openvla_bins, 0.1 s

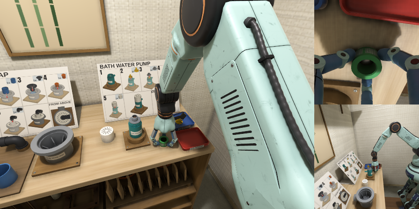R 29 164 704, -2 82 57, -9 56 -82, 39, tips 0 -28 146, 24 14 146, -24 14 146. Base. Camera 550, 3 -82 -57

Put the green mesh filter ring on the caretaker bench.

128 127 127 128 128 128 80 128 126 128 130 129 128 126 129 128 128 128 128
